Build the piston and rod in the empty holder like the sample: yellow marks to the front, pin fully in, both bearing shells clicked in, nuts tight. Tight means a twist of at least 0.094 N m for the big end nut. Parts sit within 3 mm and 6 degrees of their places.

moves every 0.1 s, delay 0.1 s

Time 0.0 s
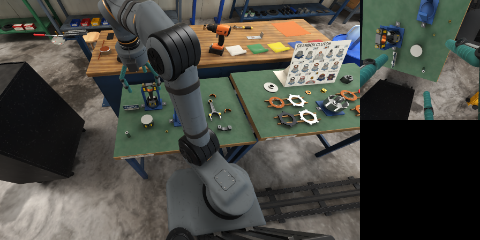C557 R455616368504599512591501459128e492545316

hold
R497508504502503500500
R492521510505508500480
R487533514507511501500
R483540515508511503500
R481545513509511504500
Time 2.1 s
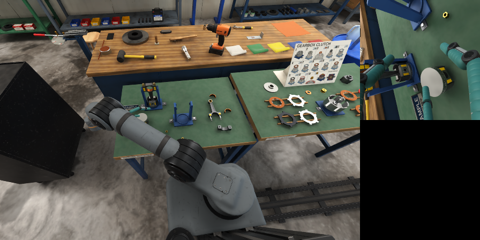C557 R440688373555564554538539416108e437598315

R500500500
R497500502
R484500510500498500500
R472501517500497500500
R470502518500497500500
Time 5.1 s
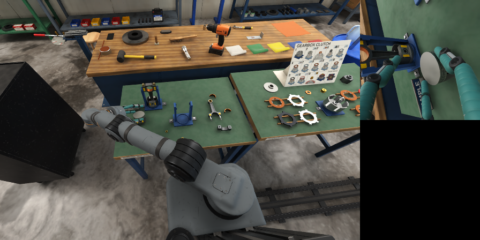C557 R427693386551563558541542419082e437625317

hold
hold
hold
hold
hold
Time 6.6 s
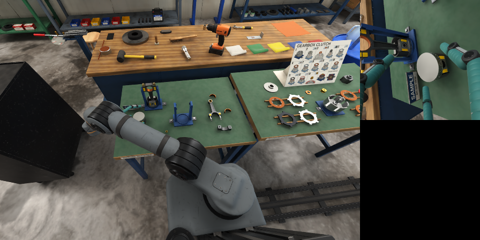C557 R427690378538565566561536430108e435599313

R500501500499500500500
hold
hold
R500501505501501500500
R499504514502501501500
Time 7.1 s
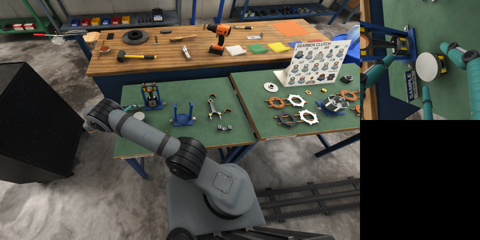C557 R427691379538565566561536429108e436599314

R500507519
R502511517501500501500
R502512511
R502513507
R502510504
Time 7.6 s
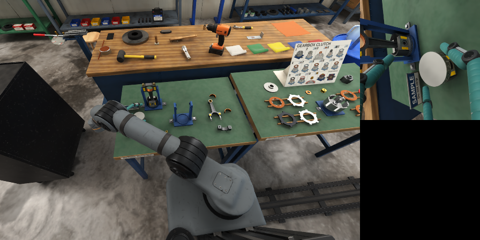C557 R428696386537564567560538430108e437607318

hold
hold
R500500500500500500475
hold
hold
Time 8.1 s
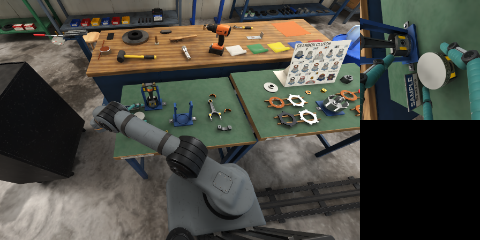C557 R428697387537564567560538430103e437608319

hold
hold
hold
hold
hold
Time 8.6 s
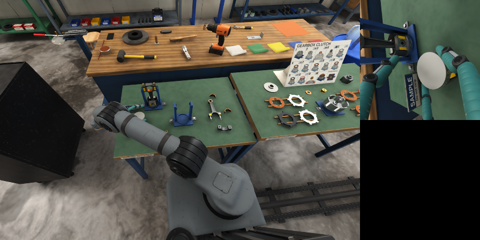C557 R428697387537564567560538430088e437608319

R500500500500500500490
hold
hold
hold
hold
R500491499498501502500
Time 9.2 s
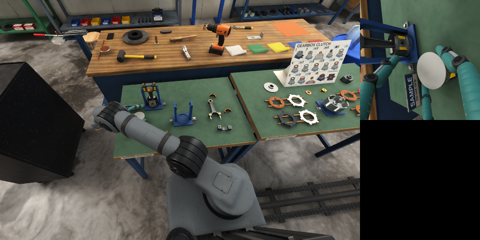C557 R428697387537564567560538430088e437608319

R501482498496501504500
R502482497490502507500
R504487494484504511500
R505492493480504516500
R505496493479504520500
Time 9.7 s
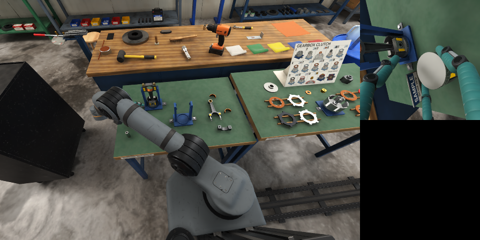C557 R429691384528583549551530420088e446589325

R507499492479505522500
R508501491480506521500
R510504489482508519500
R512507485482511517500
R516513477481515514500
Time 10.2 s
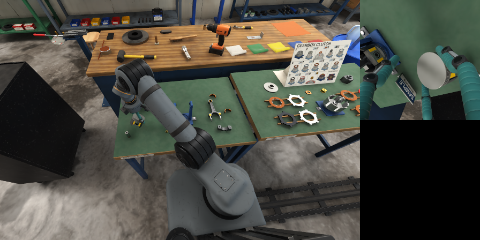C557 R435693377499599514530513406088e464577339

R519516472481516511500
R516516475485512507500
R512514483490507504500
R509513492495503501500
R509512501499501499500
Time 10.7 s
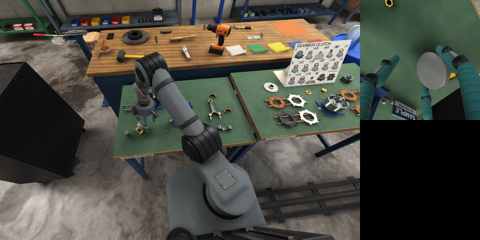C557 R442701367489599492511494401088e472580347

R509510506502500497500
R510512507504500494510
R506509504503500495508
hold
hold
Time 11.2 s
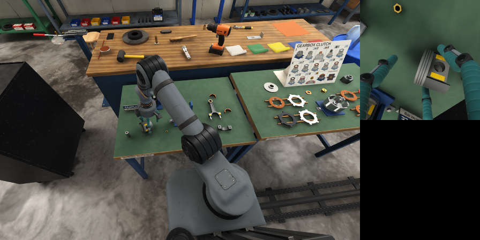C557 R446705370494600496511496401096e472582348

R501499500501500499500
R500499499505500493500
R498499498509500486500
R497498496513500480500
R497497497516500476500
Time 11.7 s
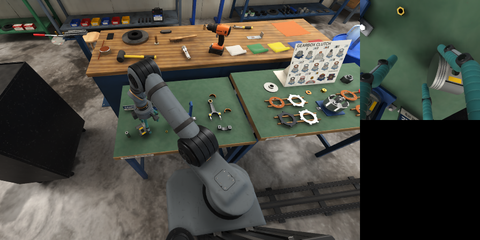C557 R446704369511599507511506401096e462583340

R498496498518500475500
R498495499519500475500
R497495499519500475500
R496495498518500476500
R498496498514500481500
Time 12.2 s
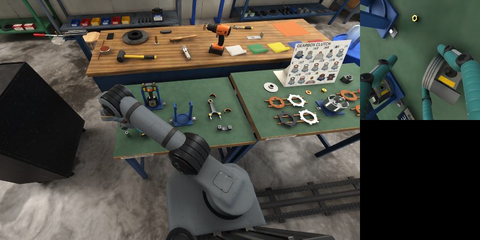C557 R444702369551578537519531407096e441600323

R499497498510500486486
hold
R500500500502500498500
hold
R500500500
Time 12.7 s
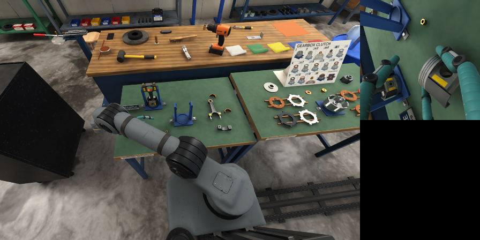C557 R444701368560567543523537410088e437609318

hold
R500500500500500501492
R501500501495499507500
R501499502489499515500
R502498502484501521500
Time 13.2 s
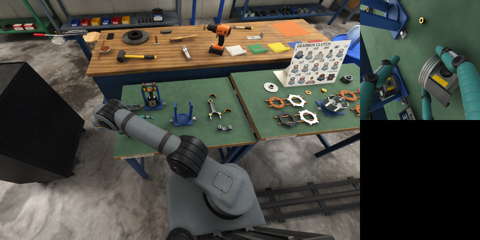C557 R444701369552576539521533408088e440600322

R501499501482501525500
R501502500481501527500
R499505500481500527500
R498505501482500525500
R499505502484500524500
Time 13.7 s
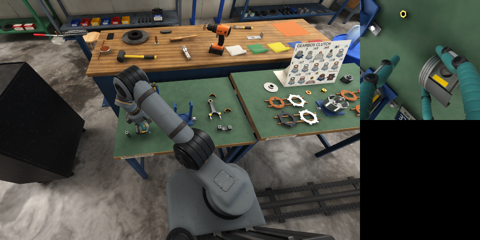C557 R444703368512599508511506401088e461582339

R499505503487500520500
R500505503491500514500
R500507502496500506500
R502511503501500499500
R504512503505500494500
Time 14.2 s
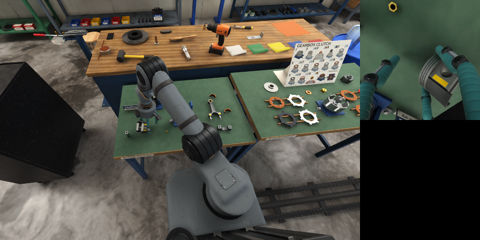C557 R445708369493600495511496401088e470585348

R506510504507501491514
R504505503505500493500
R501502501502500496500
R500500500501500499500
R501500500
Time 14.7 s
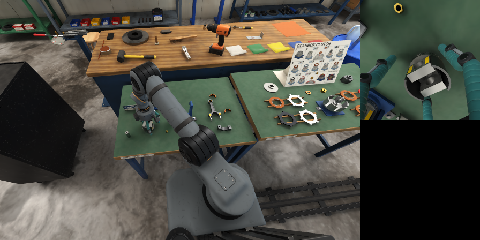C557 R446711370503600502510502401102e466587346

hold
hold
hold
R500486500
R500472500
R500467500
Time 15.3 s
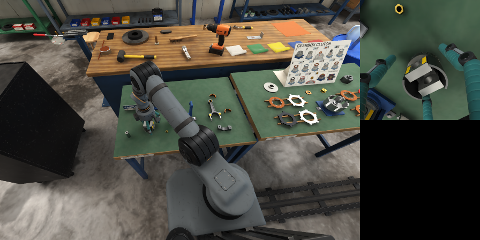C557 R447707370502600502511502401102e467582344

R500469499500498500500
R496476499499490501500
R493482499499482501460
R492488498499480501460
R493492498498482501460
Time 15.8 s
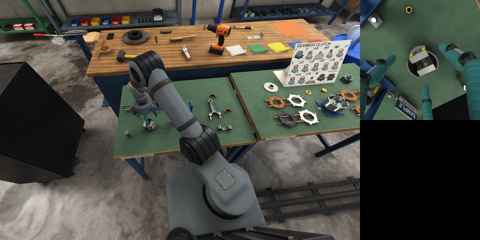C557 R445693370501600502528502404099e470573341

R496496499498489500460
R499499500499496500460
R500500500500500500460
hold
R500500500500500500500
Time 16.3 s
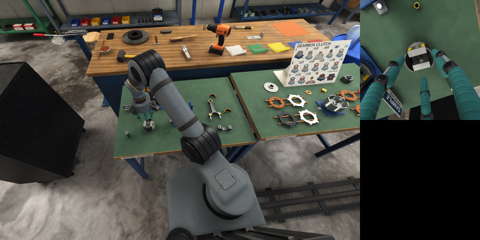C557 R443692369500600500541500409057e470573341

hold
hold
hold
R510506500500497500500
R519512500500495500500
